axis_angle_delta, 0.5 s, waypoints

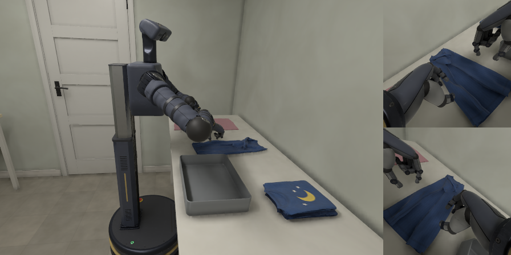R 418 -72 113, 0 26 -96, 92 39 11, 22, tips 15 21 125, 15 72 126, 7 44 74, -10 40 66, -22 39 60. L 403 84 112, 6 -26 -96, -98 17 -11, 22, tips 15 -21 124, 15 -73 126, 6 -44 74, -10 -40 65, -21 -39 59. Base. Camera 135 -1159 592, 12 93 -35, 99 -12 4

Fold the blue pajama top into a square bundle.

right position: -7.6 -0.4 -5.8; rotation: -0.23 0.23 -0.94 0.5; gripper: 2.2; thumb: 0.0 0.0 0.0; index: 0.0 0.0 0.0; middle: 0.0 0.0 0.0; ring: 0.0 0.0 0.0; little: 0.0 0.0 0.0
left position: -7.9 -1.5 -5.5; rotation: 0.63 0.28 0.72 0.7; gripper: 2.2; thumb: 0.0 0.0 0.0; index: 0.0 0.1 0.0; middle: 0.0 0.0 -0.1; ring: 0.0 0.0 0.0; little: 0.0 0.0 0.0
base: 0.0 0.0 0.0
